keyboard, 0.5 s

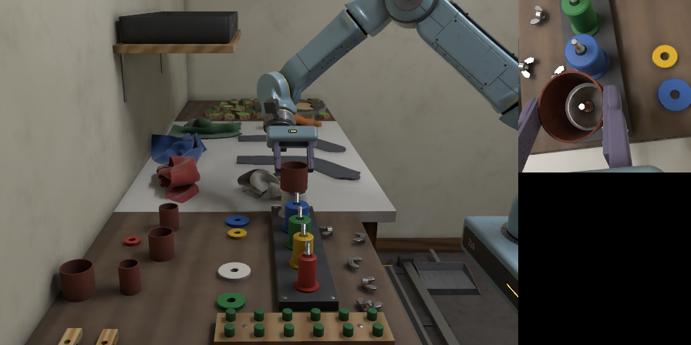R 44 319 994, 0 67 -74, -100 0 -1, 54. Base. Camera 444, 0 32 95, 100 0 0

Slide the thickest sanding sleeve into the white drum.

> f20 x9
